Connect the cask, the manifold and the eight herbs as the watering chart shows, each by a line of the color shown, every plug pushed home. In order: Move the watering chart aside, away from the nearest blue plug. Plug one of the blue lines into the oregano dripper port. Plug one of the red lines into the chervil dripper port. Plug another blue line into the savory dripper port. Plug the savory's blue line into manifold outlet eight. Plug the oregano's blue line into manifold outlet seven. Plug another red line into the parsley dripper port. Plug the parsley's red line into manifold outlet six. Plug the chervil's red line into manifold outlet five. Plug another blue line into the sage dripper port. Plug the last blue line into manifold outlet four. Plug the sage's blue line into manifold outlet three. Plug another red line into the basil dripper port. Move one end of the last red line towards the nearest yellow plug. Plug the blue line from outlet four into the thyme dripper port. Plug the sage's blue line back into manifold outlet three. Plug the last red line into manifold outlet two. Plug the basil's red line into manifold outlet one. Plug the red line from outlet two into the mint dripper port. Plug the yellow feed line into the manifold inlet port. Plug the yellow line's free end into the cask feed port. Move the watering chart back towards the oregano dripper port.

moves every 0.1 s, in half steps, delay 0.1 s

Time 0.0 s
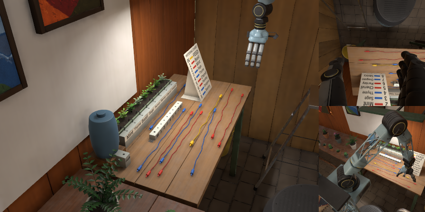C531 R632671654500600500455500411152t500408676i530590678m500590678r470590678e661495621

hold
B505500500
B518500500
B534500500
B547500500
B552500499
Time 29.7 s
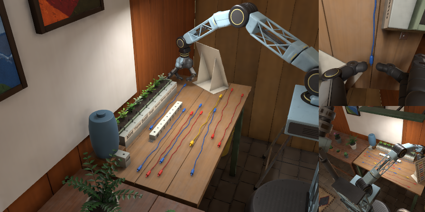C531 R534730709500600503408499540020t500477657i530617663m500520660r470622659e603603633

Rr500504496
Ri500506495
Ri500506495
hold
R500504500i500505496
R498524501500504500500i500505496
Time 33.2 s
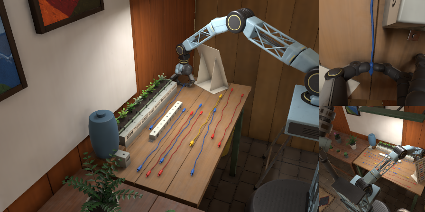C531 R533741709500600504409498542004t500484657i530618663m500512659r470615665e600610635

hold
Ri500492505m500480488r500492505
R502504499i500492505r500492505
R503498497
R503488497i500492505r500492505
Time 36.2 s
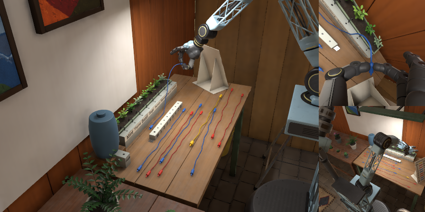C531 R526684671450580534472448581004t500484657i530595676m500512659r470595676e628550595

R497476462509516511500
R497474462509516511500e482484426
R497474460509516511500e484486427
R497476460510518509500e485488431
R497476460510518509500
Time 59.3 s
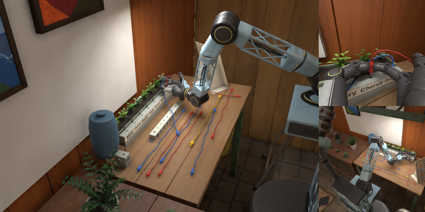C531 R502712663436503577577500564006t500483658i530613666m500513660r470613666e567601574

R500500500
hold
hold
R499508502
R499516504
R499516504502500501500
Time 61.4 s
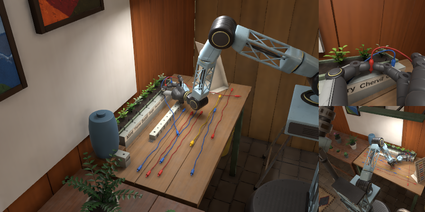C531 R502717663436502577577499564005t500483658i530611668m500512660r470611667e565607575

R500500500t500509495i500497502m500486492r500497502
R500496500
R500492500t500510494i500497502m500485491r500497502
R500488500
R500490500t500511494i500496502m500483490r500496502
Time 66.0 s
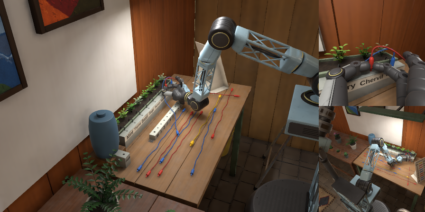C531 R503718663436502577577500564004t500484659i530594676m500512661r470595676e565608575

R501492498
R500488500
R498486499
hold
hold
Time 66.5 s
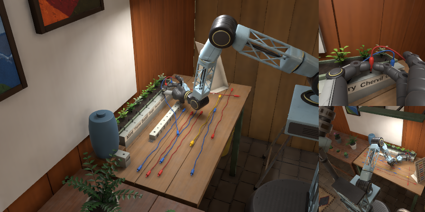C531 R503716662436503577577499564004t500484659i530594676m500512661r470595676e566606574

hold
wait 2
R501504502
R501510502
R501512502
R499510502
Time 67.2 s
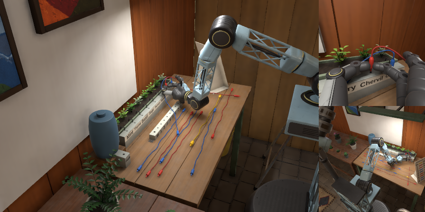C531 R503717663436503577577499564004t500484659i530594676m500512661r470595676e565606575

R500506500
R500508500
R501510498
R502510499
R502508499
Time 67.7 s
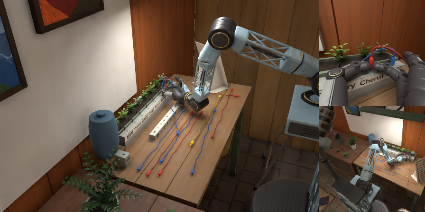C531 R503719663436502577577500564004t500484660i530594676m500512661r470595676e565608575

hold
hold
R501510498
hold
R501512498
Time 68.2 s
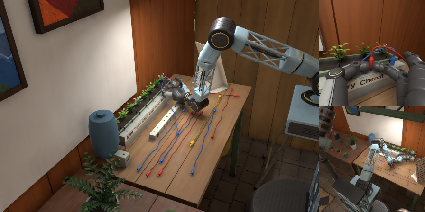C531 R503719663436502577577500564004t500484660i530594676m500512661r470595676e565608575

hold
hold
R502506501t500514490i500503499m500478486r500503499
R502504501t500506494i500514492m500490492r500514493
R500502500t500497498i500521487m500504498r500521487
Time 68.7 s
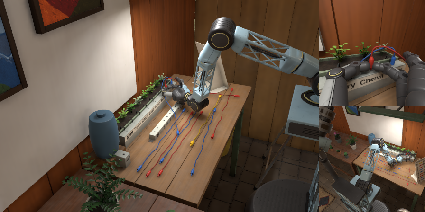C531 R503719663436502577577500564004t500484660i530595676m500511661r470596676e565608575

R500500500t500493499i500524484m500509499r500521486
Rt500493499i500518488m500511500r500516489
R500500500501500498500t500493500i500511492m500507501r500511492
R497494503493500494500t500495500
R493486508487500488500t500496500
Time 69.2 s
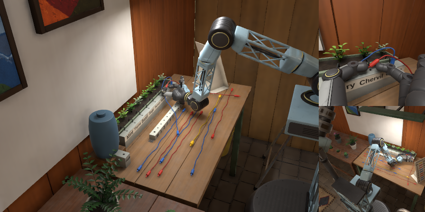C531 R503719663436503577577500564019t500478658i530624658m500521660r470623659e565608575

R490480512483500487500
R490480514483500487500m500499500
R493488508488500490500t500501500
R499494504t500502500
hold
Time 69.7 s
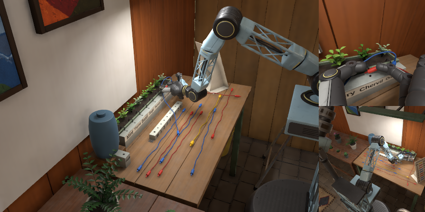C531 R501716665437518576577500564022t500475657i530625657m500521660r470625657e571596577

hold
hold
Rt500504500m500496500
Rm500495500
Rt500504500
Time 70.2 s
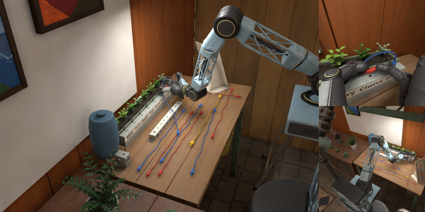C531 R501716665437519576577500564019t500477657i530625657m500519660r470625657e571596577

Rt500504500m500495500
Rm500495500
Rt500503500m500495500
Rt500504500m500495500
Rt500504500m500495500
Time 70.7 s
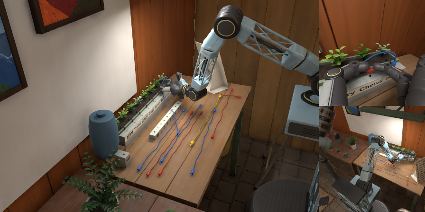C531 R501716665437519576577500564006t500482658i530625657m500512660r470625657e571596577

Rt500504500
Rt500504500
Rt500504500
Rt500505500
Rt500501499i500499501m500496498r500499501
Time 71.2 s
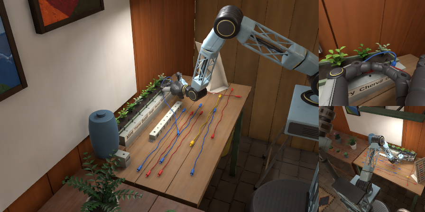C531 R501716665437519576577500564000t500487658i530625657m500508660r470625657e571596577

Rt500501498i500496504r500495504
Ri500494505r500493506
Ri500494505r500493506
R500504500t500502499i500495504r500493505
R500508500i500495504e495508496
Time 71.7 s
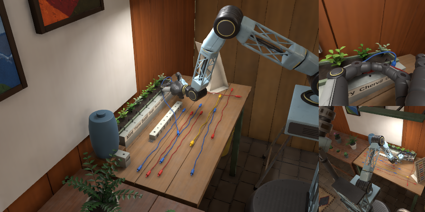C531 R501716665437519576577500564000t500487658i530619662m500507660r470618663e571596577

R500512500r500497502e493510496
R500512500t500501499i500497502r500497502e494510498
R500518500t500505497m500492495r500498501e494512500
R500522500499500498500t500509495i500497502m500484490r500496503
R502524501t500512492i500494504m500480486r500492505
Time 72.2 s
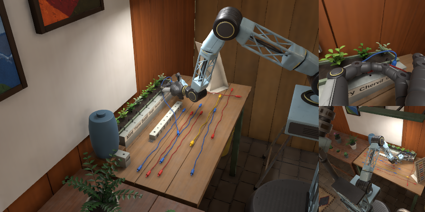C531 R500717665437518576577501564000t500488657i530614666m500506659r470611667e570598577

Ri500492505r500492505
Rt500511493i500492505m500482487r500492505
Ri500492505r500492504
Ri500493504m500481487
Rt500512493r500494503
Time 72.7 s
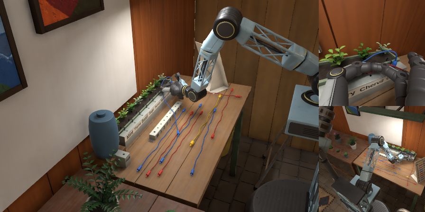C531 R500717665437518575577501564000t500488656i530603673m500505659r470602673e570598577

Ri500497501r500494503
Ri500497501
Ri500497501m500480487
Rt500513493i500496502r500495502
Ri500497501
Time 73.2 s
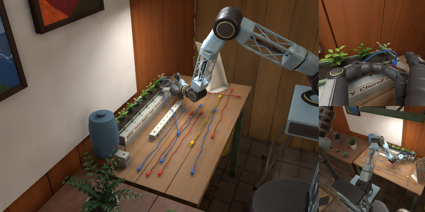C531 R500717665437518576577501564000t500488656i530597675m500505659r470599674e570598577

hold
hold
hold
hold
hold
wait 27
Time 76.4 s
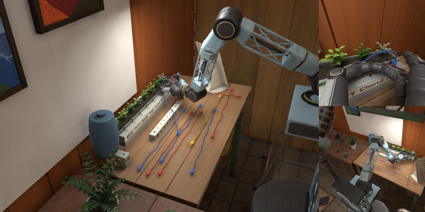C531 R500717665437518576577501564000t500488656i530594676m500505659r470598675e570597577

hold
hold
hold
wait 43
R517510484499498496500
R535494466496498493500t500508495i500507497m500487490r500504498
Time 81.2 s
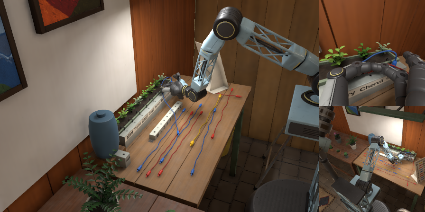C531 R500717665437518576577501564000t500488657i530594676m500505659r470597675e570597577

R554468451490498491500t500498499i500520489m500502497r500515491
R572452448483498487500t500490501i500522487m500513501r500522487e556402473
R593462459477496481500t500489502i500522485m500514502r500518488e570394475
R608474471472496475500i500514489r500512491e583394495
R620486483469494470500m500506501r500509493e598396521
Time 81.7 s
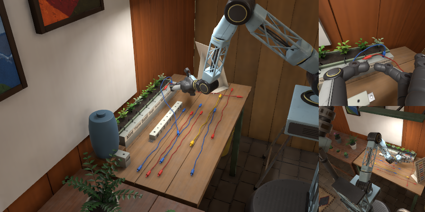C531 R518710654439536570575501566013t500480658i530620661m500517660r470617663e581579571

R623492492466492467500t500498500e609400534
R623500494465490465500i500504497
R620502496465490465500
R606504496470488468500i500502498
R588506497475488472500
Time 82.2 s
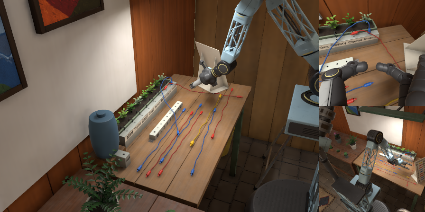C531 R548710651449569551571500571020t500477658i530625657m500521660r470625657e607556579

R576508495479488473500
R570508496480488475500
R564510494481490478500
R560512493483490478500
R557512492485488479500
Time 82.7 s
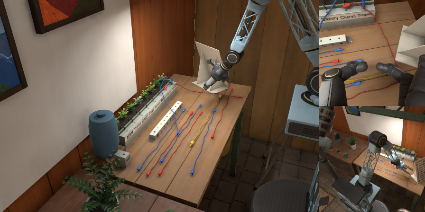C531 R567712649460585534563498577020t500477658i530624657m500521660r470625657e626548588

R560512495487488480500
R564518494487486480500
R565522492486486477500
R571524498486484475500
R583528514488480471500e541512552
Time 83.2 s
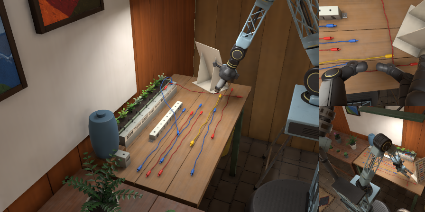C531 R583717646474594521553496584020t500477658i530624657m500521660r470625657e639547599

R597532531487478467500e534520556
R601530553487476465500e529524558
R596524570489478467500
R583526572492482471500
R564534560494486477500
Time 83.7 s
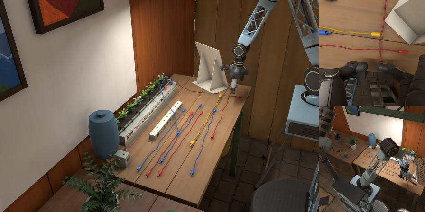C531 R608724658497600508534493594020t500477658i530624657m500521660r470625657e648552612

R539542538496492484500
R521544521498496491500
R506530508
R500512500502500499500
hold
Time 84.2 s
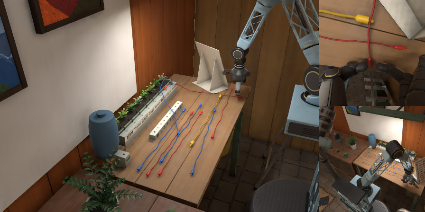C531 R615733665506600505528493596020t500477658i530624657m500521660r470625657e645560622

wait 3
R500500500
hold
hold
R505514497500488500500
R509528497499480502500
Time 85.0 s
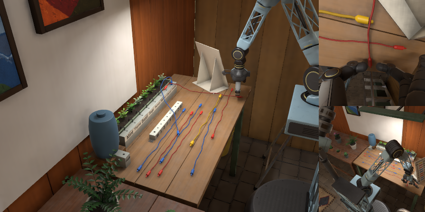C531 R615733665507600506529492595020t500477658i530624657m500521660r470625657e644560622

R507536496499484502500
R502532499
R500526500
R499520502
R500512500
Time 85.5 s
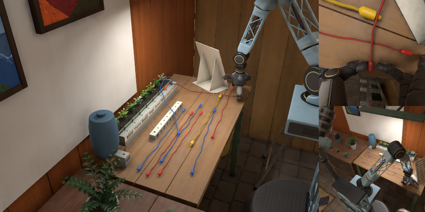C531 R616740664505600507519493598020t500477658i530624657m500521660r470625657e642564626

hold
hold
Rt500502502m500496500
Rt500504502m500495500
Rt500504501m500495500
Rt500503501m500495500
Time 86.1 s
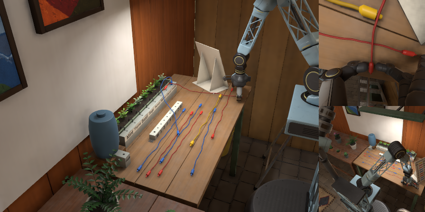C531 R616741664505600506519493598015t500479657i530624657m500518660r470625657e641565627

Rt500503501m500495500
Rm500498500
Rt500502498i500498502m500493495r500498501
Rt500507496i500493506m500485490r500495504
Rt500511493m500479486r500493506
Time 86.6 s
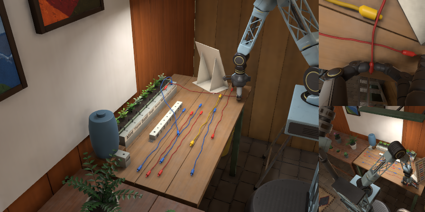C531 R616741664505600506519493598008t500483657i530624657m500514661r470624658e641565627

Ri500492506r500492506
R502502501t500512494i500492506m500480488r500492506
Ri500492506r500492506
Ri500492505r500492505
Ri500492505r500492505
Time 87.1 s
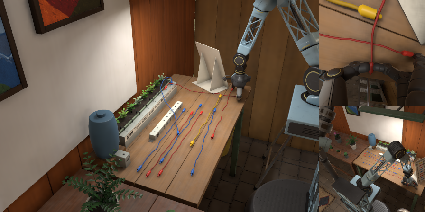C531 R616741664505600507519493598005t500484656i530614666m500512659r470613666e641565627

Ri500492505r500492505
Ri500492505r500492505
R500498500i500492505r500492505
R499492498
R499484498i500492505
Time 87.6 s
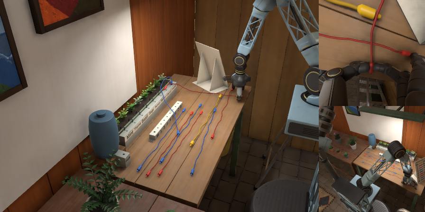C531 R617741665505600508519492598005t500484656i530608670m500512659r470604672e640565626

R501474498i500493504
R500466500e531478488
R502458501e534474483
R500464500e527478485
Ri500498501m500480488e515488492
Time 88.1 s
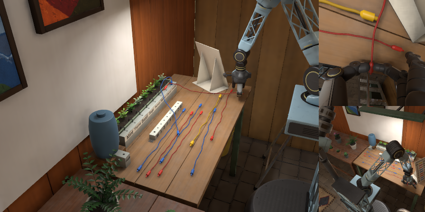C531 R616734664505600507519492598005t500484656i530599675m500512659r470599675e646560623

hold
hold
hold
R499472498501500502500
R492446493
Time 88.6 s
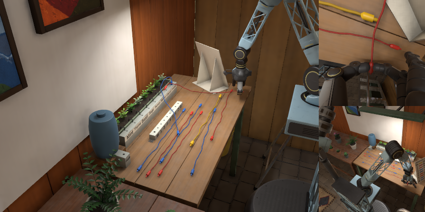C531 R617732664505600507519492598005t500484656i530598675m500512659r470599675e647559622

R470432474504500507500
R441442451507500512500
R419456436509500517500
R406468431512498522500
R396478436512498529500
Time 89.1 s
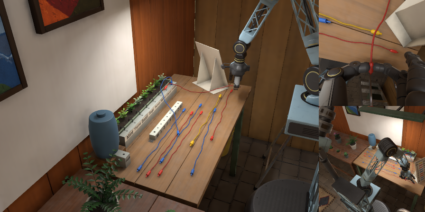C531 R606718656497599512520489597005t500484656i530598675m500512659r470599675e649549608

R389482444511500533500e469486456
R393482466511502534500e465494465
R397484488511504534500e458500471
R397486511512506537500e453510482
R394486527512508543500
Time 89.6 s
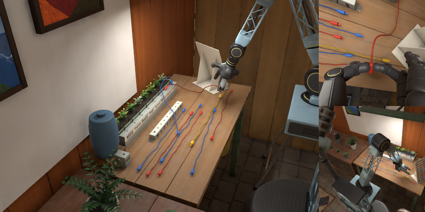C531 R578713645471593523525484596005t500484656i530598676m500512659r470599675e639545595

R393484537513512548500
R396484540514518550500
R396486534516520551500
R398488526517522549500
R401490519519524549500
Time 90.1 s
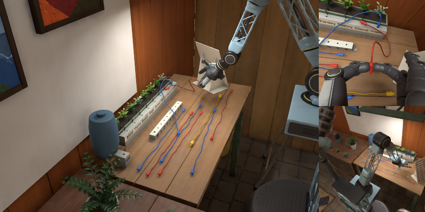C531 R550708653442572538542486590005t500484656i530598676m500512659r470599675e625552596

R404490515521524548500e399564497
R403492511524526547500
R403492509524526545500
R403496509525526543500
R403500509526524541500
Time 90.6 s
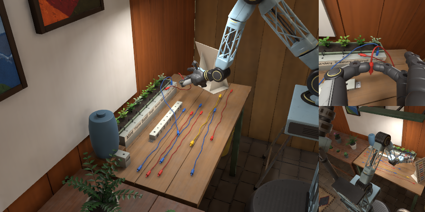C531 R525704658430538561563493577005t500484656i530598676m500512659r470599675e601568595

R410514509525522535500
R425530513523518528500
R447540518515512519500t500512494i500499500m500478487
R468544518509506511500
R485532514
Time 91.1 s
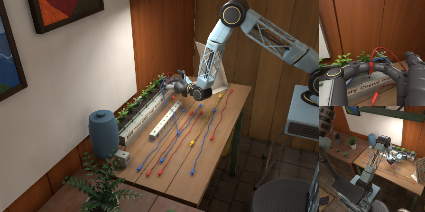C531 R504708661435507576576499565005t500484656i530597676m500512659r470599675e580592595

Ri500498501
hold
hold
hold
hold
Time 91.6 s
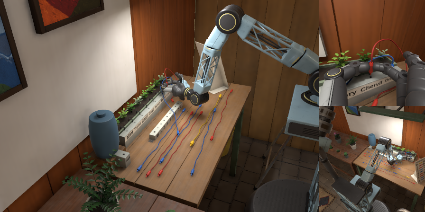C531 R502712662436504577577499564004t500483656i530595677m500511660r470599675e577598596

R500500500
hold
hold
hold
hold
